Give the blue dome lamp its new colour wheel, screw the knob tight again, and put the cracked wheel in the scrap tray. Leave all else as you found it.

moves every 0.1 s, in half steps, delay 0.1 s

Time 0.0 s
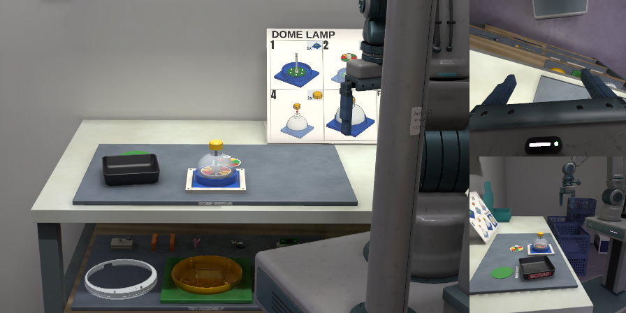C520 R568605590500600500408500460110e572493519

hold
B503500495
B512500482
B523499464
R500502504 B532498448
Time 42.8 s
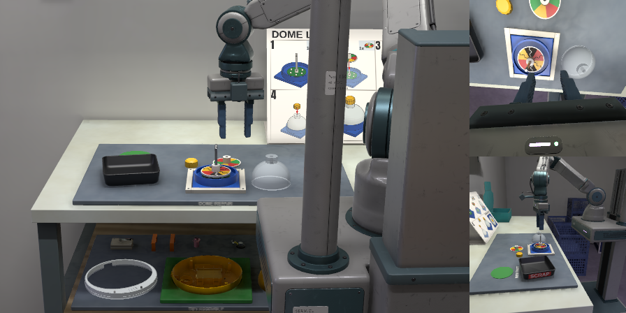C520 R500626638500600500598500519042e577534617

R470566500
R484568499
R494556500
R500538500
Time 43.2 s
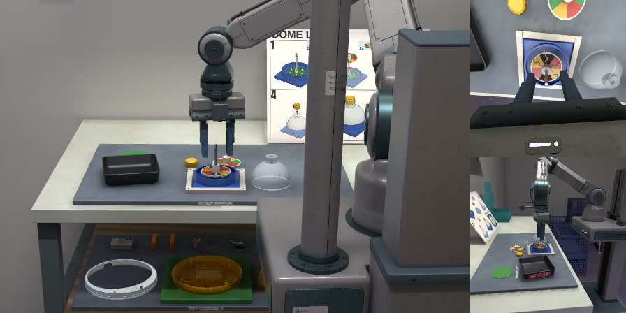C520 R494640637500600500598500519042e571541621

R500524500
R500512500
hold
hold
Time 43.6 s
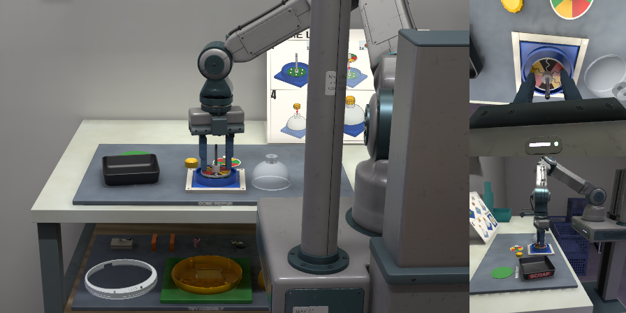C520 R494643638500600500598500519042e570543622

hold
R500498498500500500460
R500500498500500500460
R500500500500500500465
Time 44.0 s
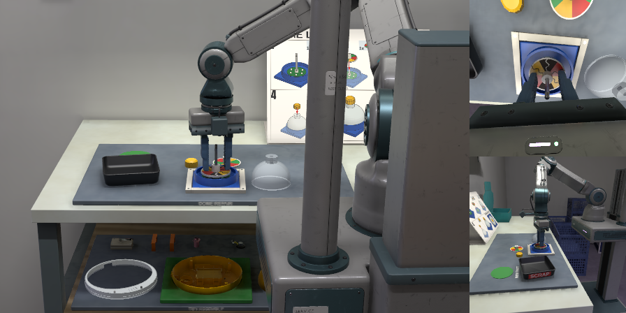C520 R494643637500600500598500519017e570543622

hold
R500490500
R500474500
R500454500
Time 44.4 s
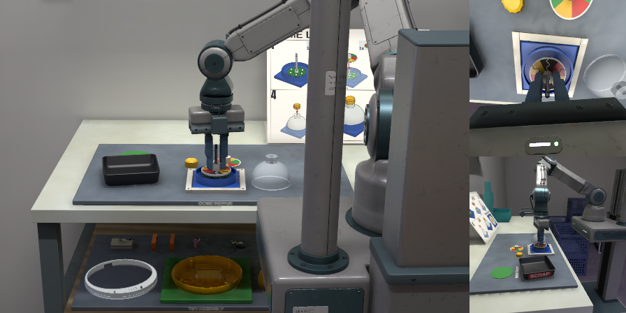C520 R494641638500600500598500519017e571541621

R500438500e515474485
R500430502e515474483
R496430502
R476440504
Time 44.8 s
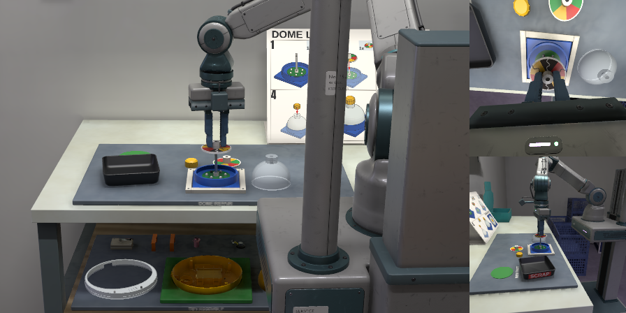C520 R493626638499600500598501519017e573535618

R447458508
R421478514
R404492516
R398502516e410542515
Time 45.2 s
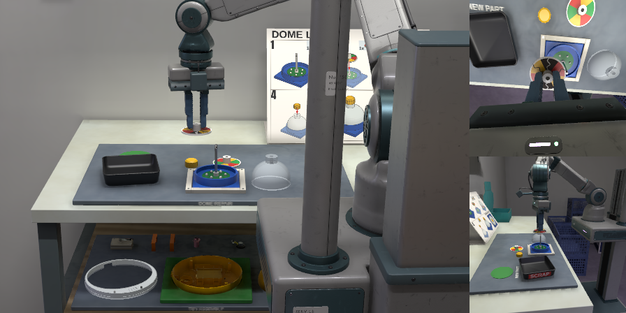C520 R475620640500600499598500519017e560538619

R398510516
R400520516
R402528516
R412544515
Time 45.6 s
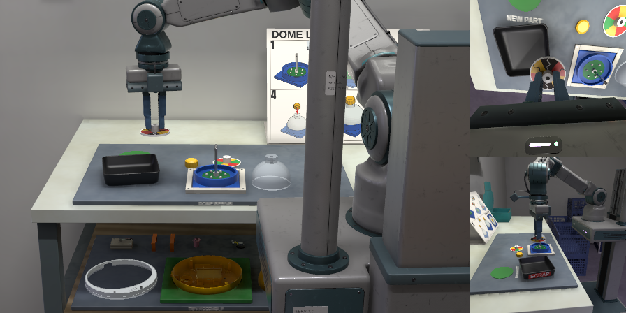C520 R456624643500600499598500519017e539549619

R431560510
R455562506502500502500
R480550504
R494530503e496522506
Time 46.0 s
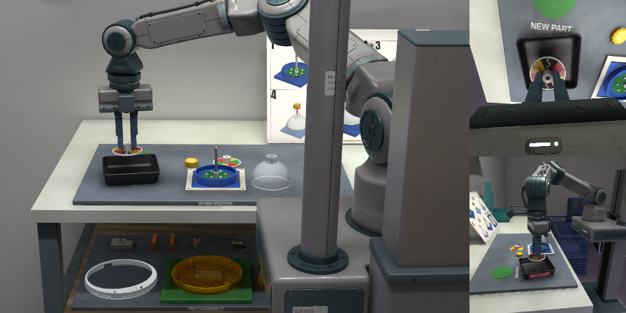C520 R445636645500600500598500519017e528559618

R500514502
hold
hold
hold
R506510504
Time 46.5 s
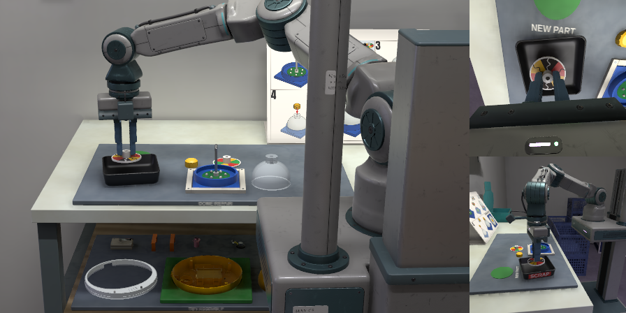C520 R445638645499600500598501519017e528561619

R511522507
R509534507
R504538502
R500532500
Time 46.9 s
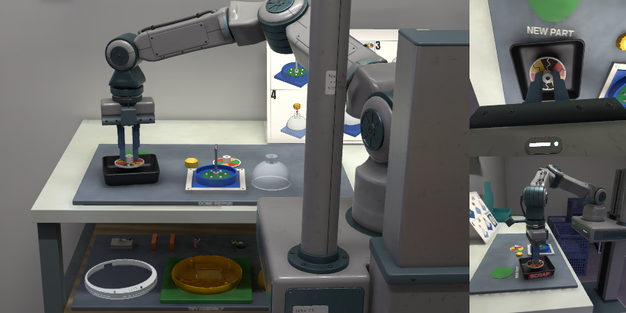C520 R447644646500600500598501519017e528564620

R500520500
R502508500
hold
hold
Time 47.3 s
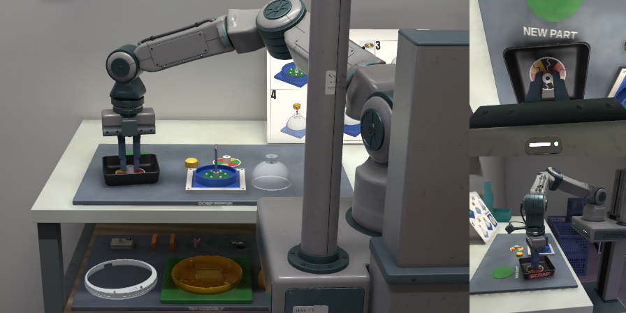C520 R447647646500600500598500519017e528565621

R500500500500500500525
hold
hold
hold
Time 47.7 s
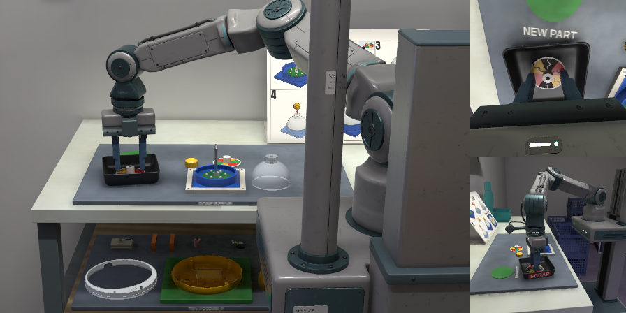C520 R447647646500600500598500519042e528565621

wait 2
R502482500
R508466503
R531460513
R558466523e555470515
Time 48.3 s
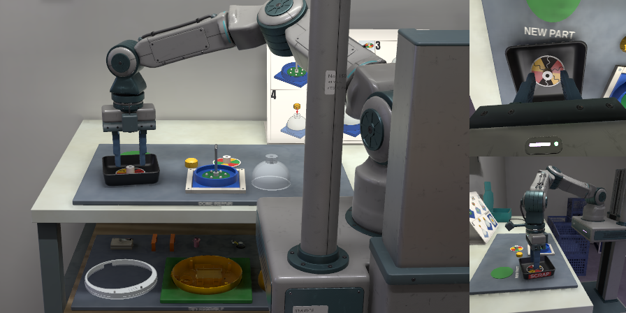C520 R449641647499600500598500519042e531561621

R582476531e575472520
R593484536e583474519
R597490538e583474515
R597496538e581480513
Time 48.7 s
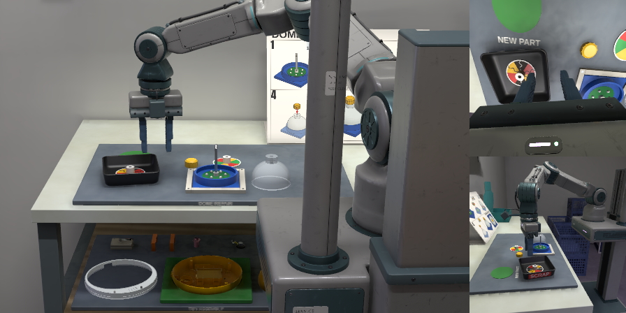C520 R466638654499600500598501519042e549555625

R599500538e579486511
R597504538e576490506
R593510536e568494504
R584514533e560500503
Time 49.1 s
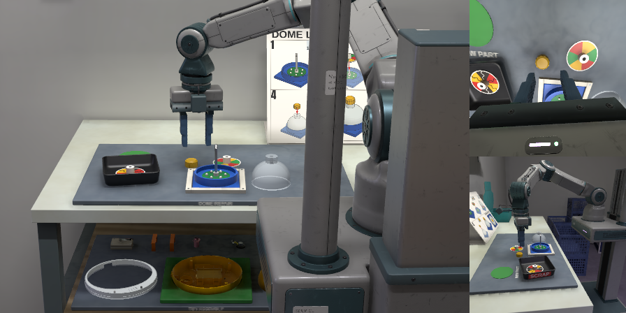C520 R487638662499600500598501519042e565552626

R560518523500500498500e540506503
R533522513
R514516505
hold
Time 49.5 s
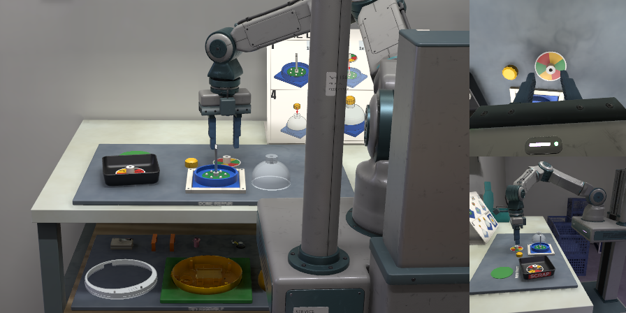C520 R498642667500600500598500519042e572553627

hold
hold
R502516500
R504530500
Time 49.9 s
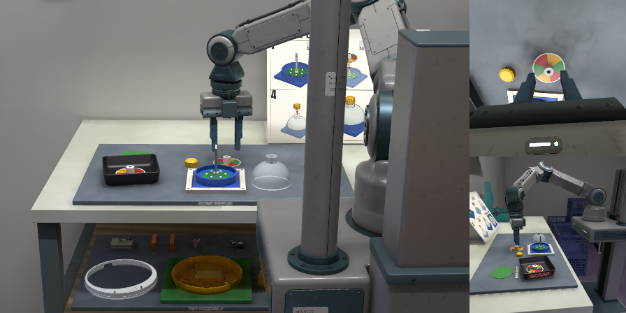C520 R499645667500600500598500519042e571554627

R502534500
R500526500
R500514500
hold
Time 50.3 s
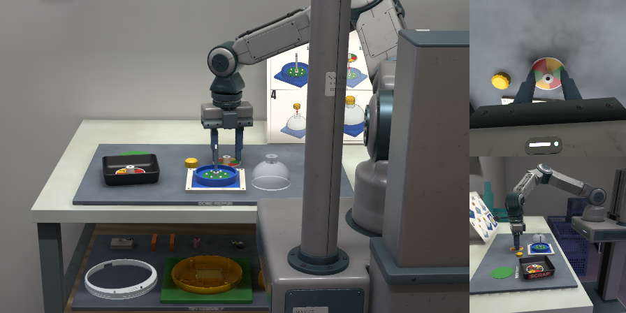C520 R499649667500600500598500519042e571557628

R500500500
R500500500500500500460
R500500500500500500460
R502500500500500500465
hold
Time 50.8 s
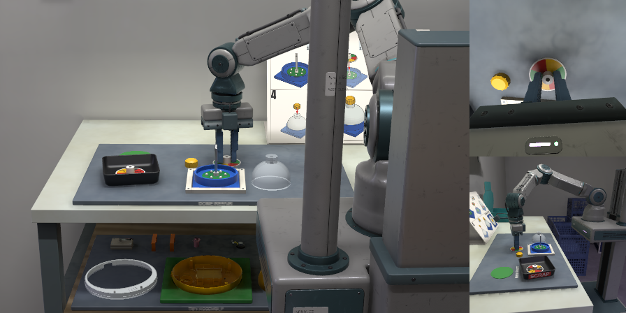C520 R499649667500600500598500519017e571557628

hold
hold
R500484500
R498464498
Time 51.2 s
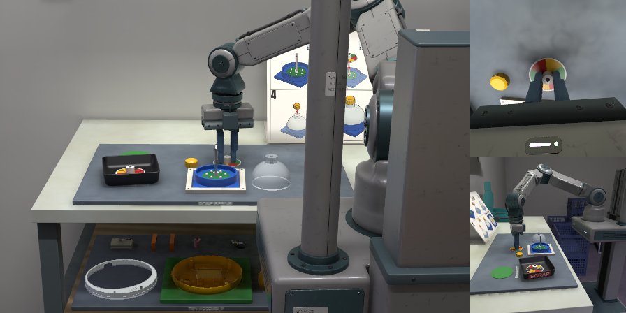C520 R499648667500600500598500519017e571556628

R498438494
R499418490e511458483
R496410478e512452479
R495412463e510446475
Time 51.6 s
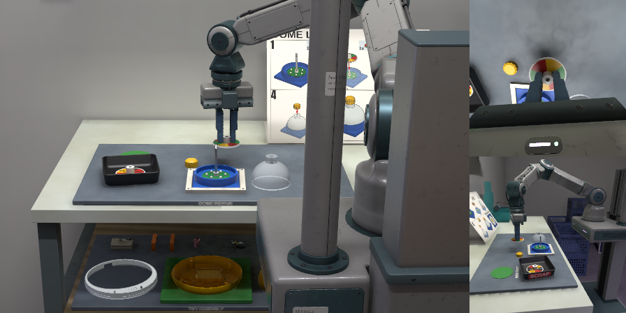C520 R499630663500600500598500519017e573547624

R489426443e508444471
R486442425e506448470
R485466414e504456472
R483486412e500464476
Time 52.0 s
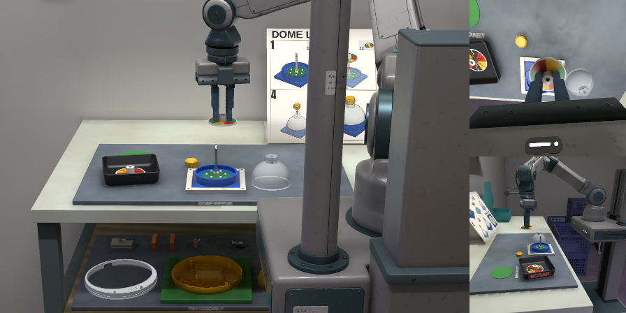C520 R495619647500600501598500519017e575535618

R486512427e495480488
R490530449e492496497
R496536474e494508505
R499530490
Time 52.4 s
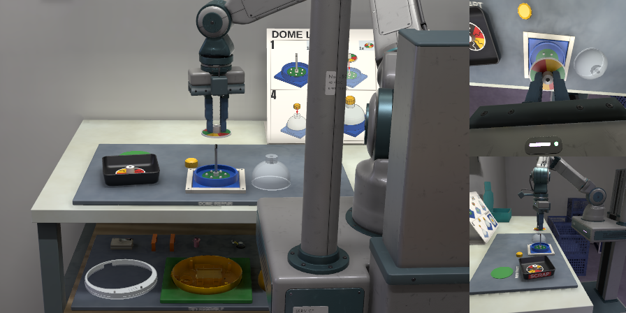C520 R494624637500600500598500519017e573533616

R500518498
hold
hold
hold
R500500500
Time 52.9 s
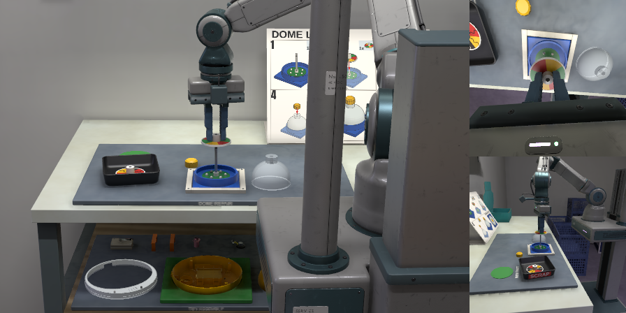C520 R494626637500600500598500519017e573534617

R500502500
R500506500
R500508500
R500508500
R500508500
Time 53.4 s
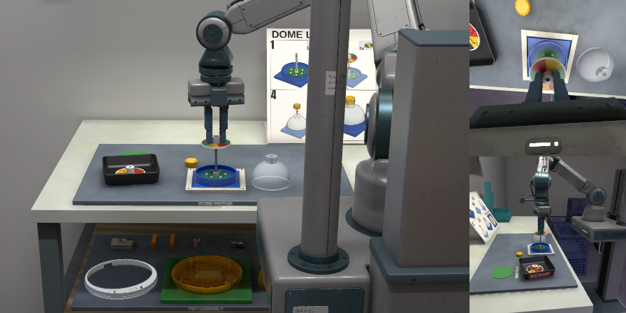C520 R494628637500600500598500519017e573535618

R500508500
R500508500
R500508500
R500508500
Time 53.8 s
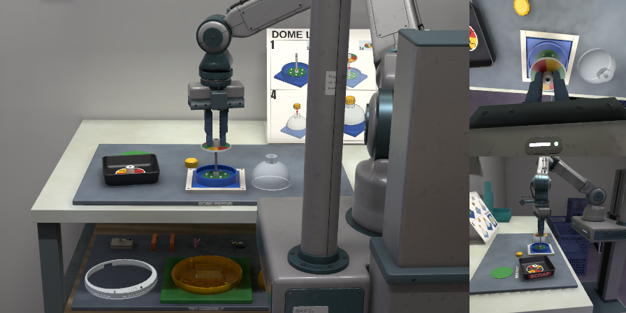C520 R494630637500600500598500519017e572536618

R500506500
hold
hold
hold
R502518500
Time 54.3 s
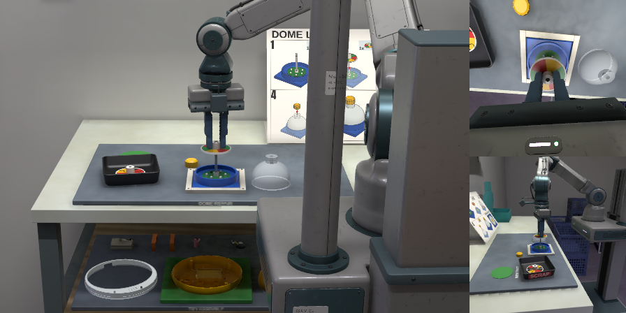C520 R494631637500600500598500519017e572536618

R502536500
R500546500
R500548498
R500540498
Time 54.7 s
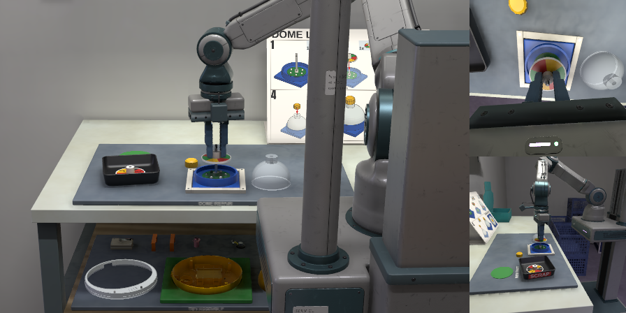C520 R494638637500600500598500519017e570540621

R500524500
R500510500
hold
hold
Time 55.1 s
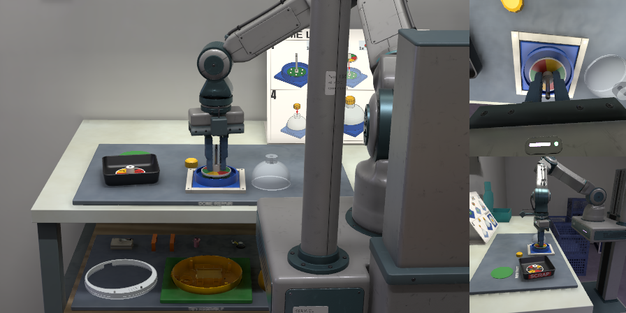C520 R494643637500600500598500519017e569542622

R500500500500500500525
hold
hold
hold
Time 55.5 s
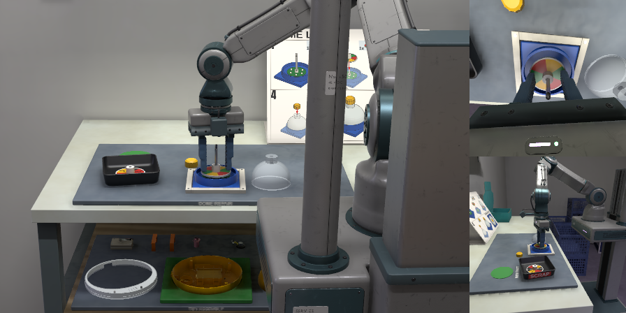C520 R494643637500600500598500519042e569542622

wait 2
R500480500
R502456500e515482489
R510430501e526470482
R520418500
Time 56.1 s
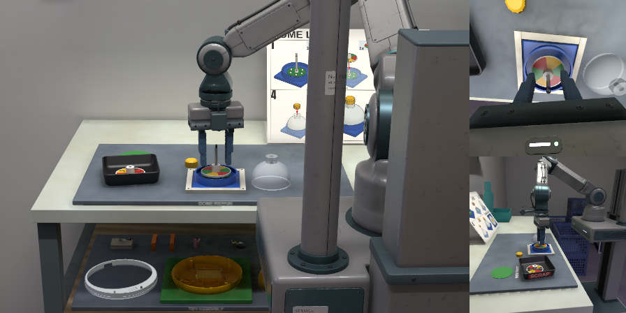C520 R494634637500600500598500519042e572538619

R542434499
R564460499
R588482501
R600496500
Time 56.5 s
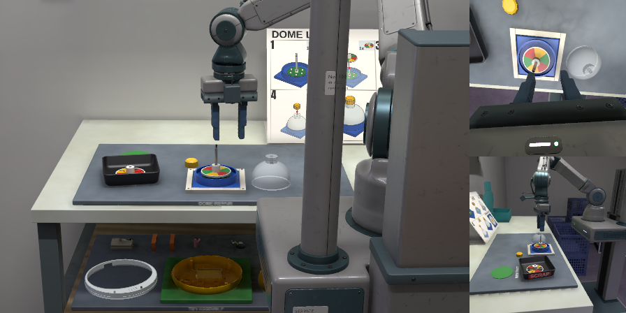C520 R505624637500600501598500519042e585530612

R588508499e570494476
R568520500
R540532501
R516534501
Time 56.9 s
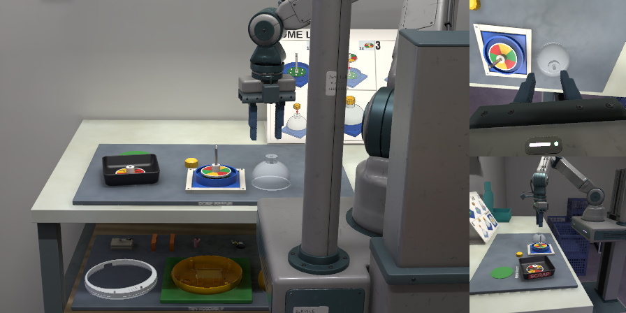C520 R522627638500600501598500519042e596529609

R504522500
hold
hold
R498516498
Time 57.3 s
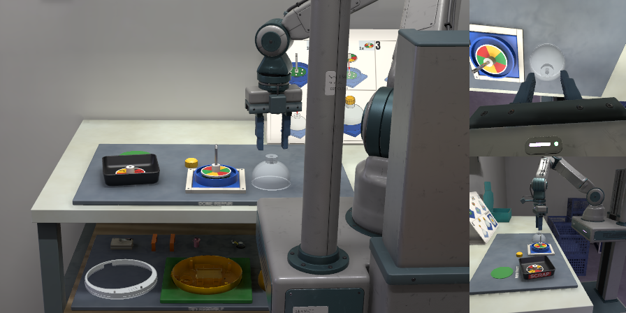C520 R523631638500600500598500519042e596530610

R498532498
R500534500
R500526500
R500514500
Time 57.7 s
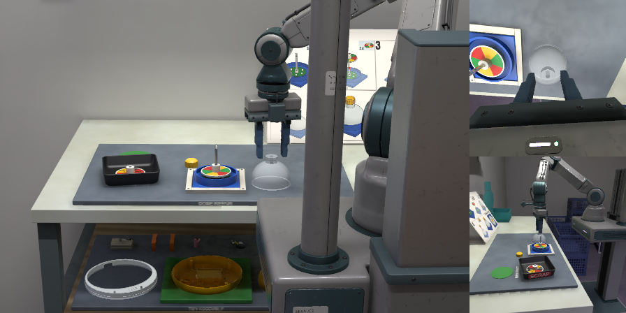C520 R523638637500600500598500519042e594533612

hold
hold
R500500498500500500460
R500500500500500500460
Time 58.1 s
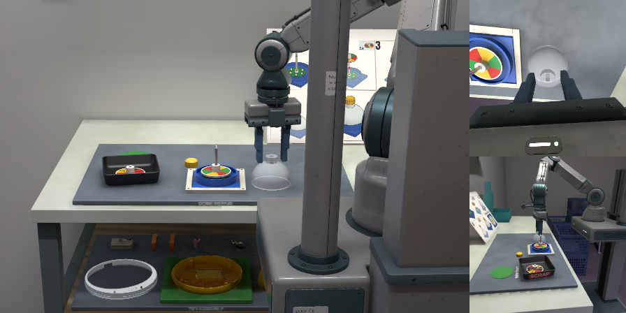C520 R523638637500600500598500519032e594533613

R500500500500500500468
hold
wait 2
R500484500
R500464500
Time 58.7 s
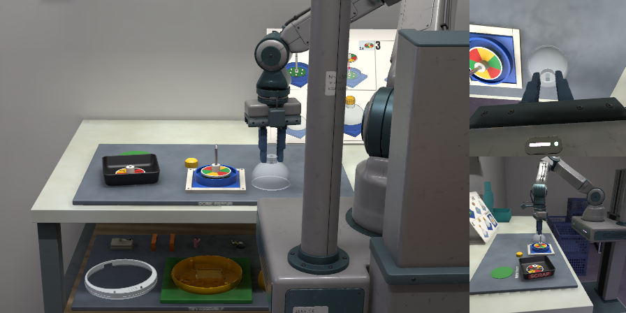C520 R523638637500600500598500519025e595533612

R494438502
R486420501e504472476
R468416499
R450424500
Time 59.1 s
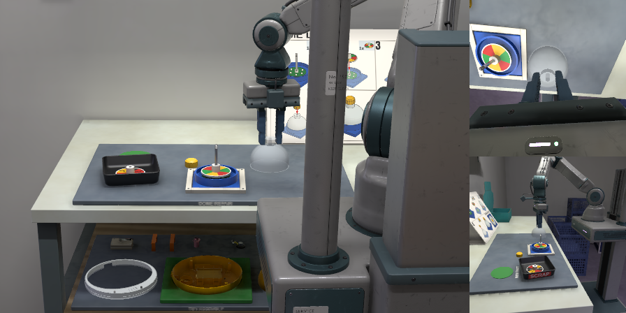C520 R521623637500600501598500519025e595527607

R428444502
R412468501
R412498499
R422522500
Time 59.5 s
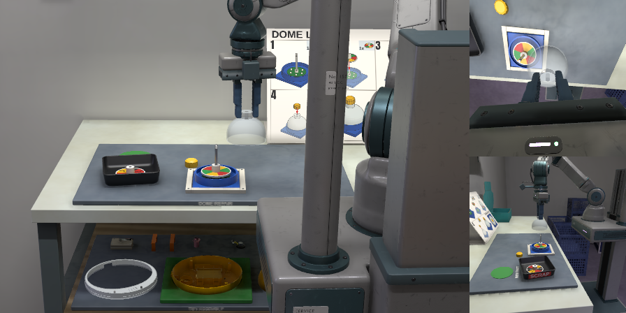C520 R504613637500600500598500519025e581526610

R444544501
R466558501e469536530
R486554499
R498538498
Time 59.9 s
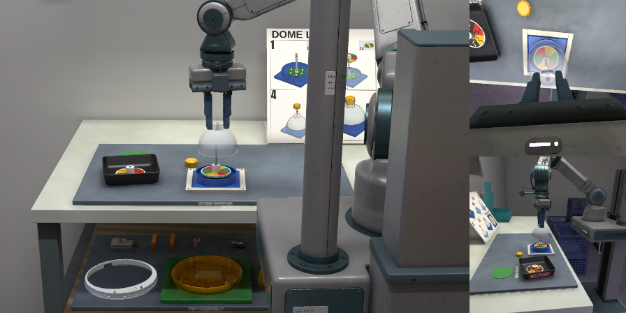C520 R493625637500600500598500519025e573533616

R502518498
hold
hold
R500498500
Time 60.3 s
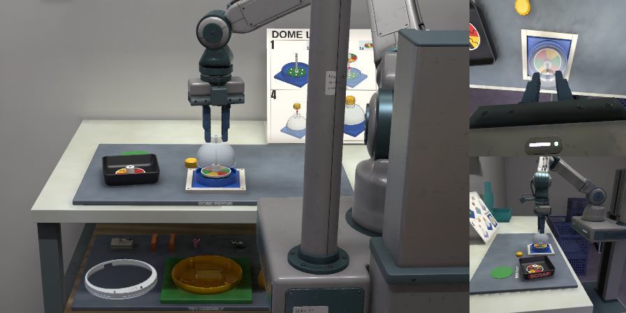C520 R494627637500600500598500519025e573534617

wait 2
R500500500
R500502500
R500506500
R500508500
R500510500
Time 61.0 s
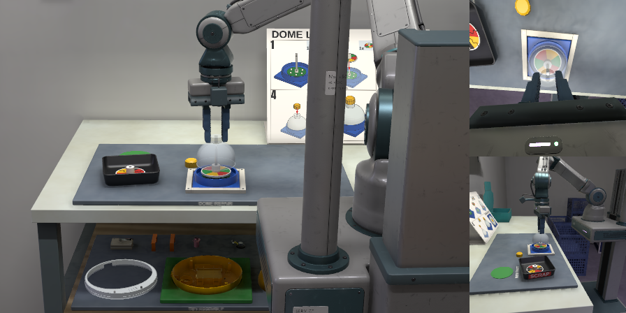C520 R494628637500600500598500519025e572535617

R500510498
R500510498
R500510500
R500510500
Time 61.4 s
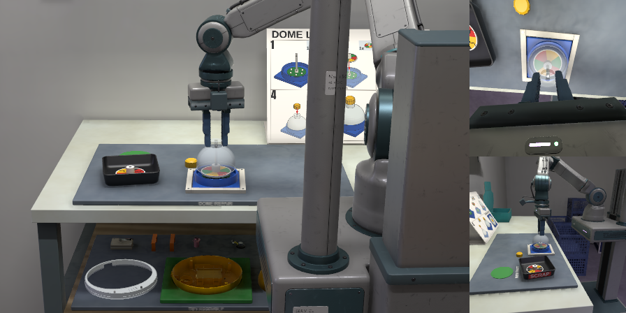C520 R494630637500600500598500519025e572536618

R500510500
R502510500
R502510500
R500510500
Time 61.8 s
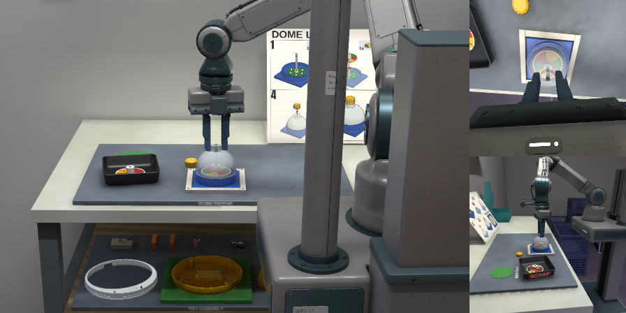C520 R494632637500600500598500519025e572536619

R500510500
R500508500
hold
hold
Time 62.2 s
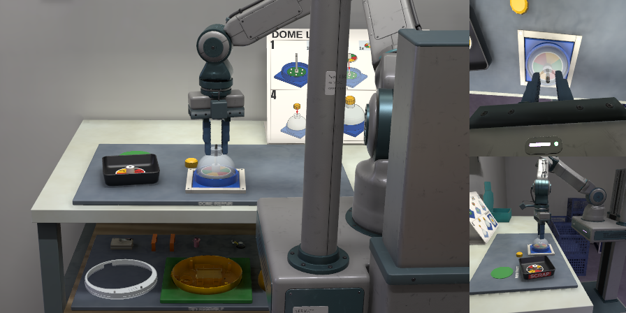C520 R494634637500600500598500519025e571537619

R500500500500500500517
hold
hold
hold
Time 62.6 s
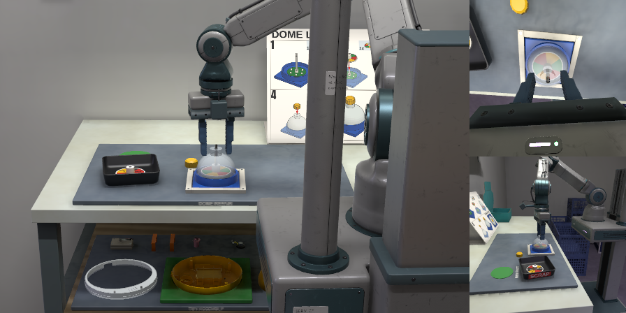C520 R494634637500600500598500519042e571537619

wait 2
R500484500
R498470504
R491462517
R481464537
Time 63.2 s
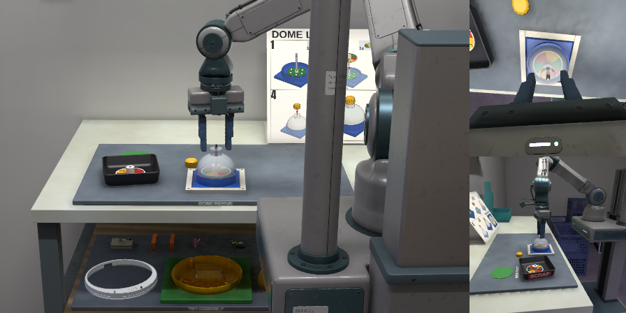C520 R493630638500600500598500519042e571535618

R467480560
R456498577e458548527
R453520580
R458538575
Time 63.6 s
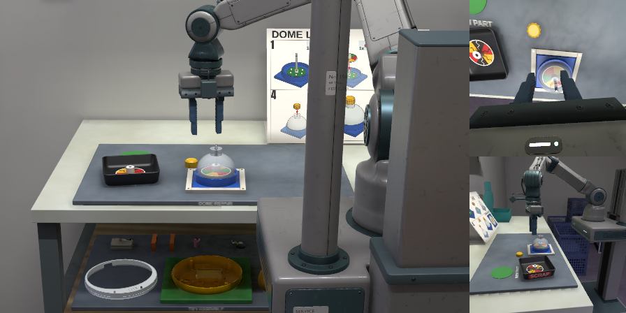C520 R485627651500600500598500519042e563544622

R469554558
R479566538
R488556519
R495538508
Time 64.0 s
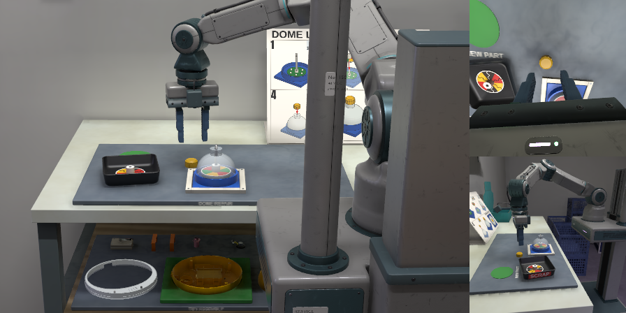C520 R479639662500600499598500519042e555555626

R500518502
hold
R500500498
hold
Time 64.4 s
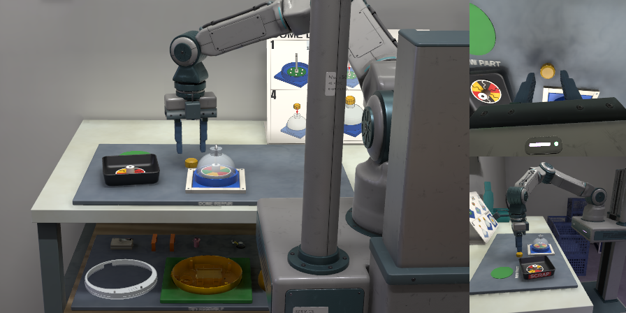C520 R479642663500600500598500519042e555556627

hold
hold
R500516498
R500532498
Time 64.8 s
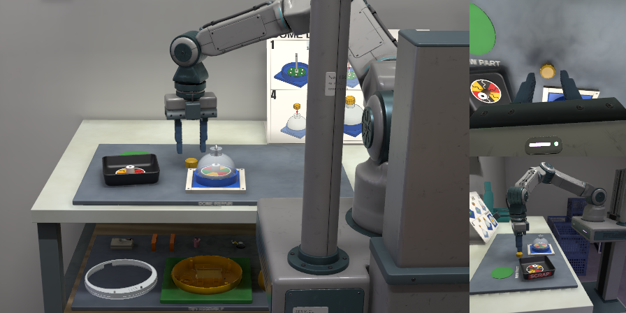C520 R479645663500600500598500519042e555557627

R500536498
R500528500e502520506
R502514500
R502504500
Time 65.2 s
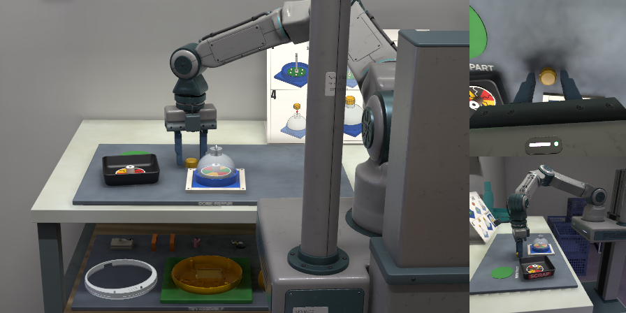C520 R479650663500600500598500519042e554560628

hold
R500500500500500500460
R500500500500500500460
R500500500500500500469
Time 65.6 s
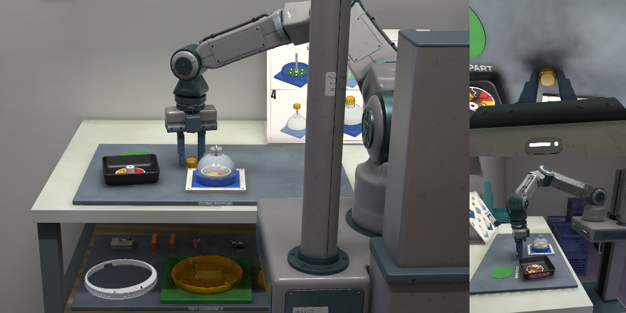C520 R479650663500600500598500519027e554560628

hold
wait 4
R500486500500490500500
R500472500500480500500
R502450498500472500500
